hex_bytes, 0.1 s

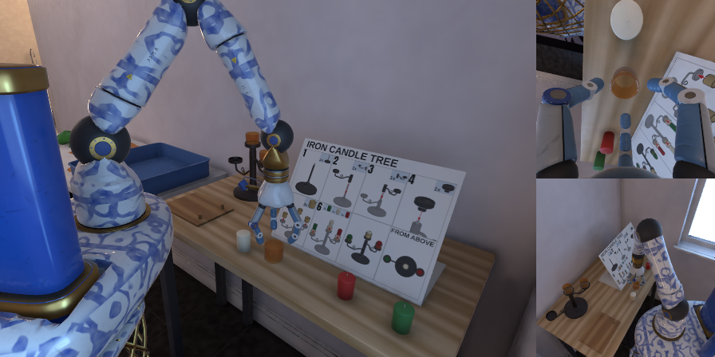R 21 436 719, 0 100 0, 83 0 55, 69, tips 0 -43 146, 37 22 146, -37 21 146. Base. Camera 511, 0 37 93, 100 -1 0

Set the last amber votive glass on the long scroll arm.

80080480A80080080082E800800800800800800800800800800800800
